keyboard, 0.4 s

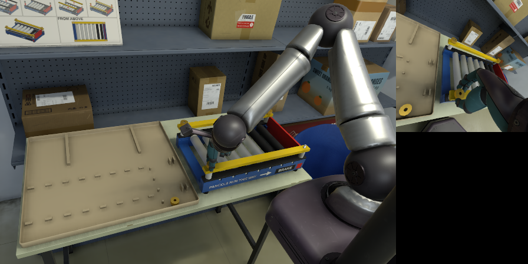R 115 581 633, -1 100 -1, 11 1 99, 19, tips 13 28 124, 24 63 126, 6 62 125, -10 43 56, -22 41 51. Base. Camera 710, 8 59 80, 99 -13 0

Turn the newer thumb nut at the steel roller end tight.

> w1 e48 x15 thumb 2 0 -1
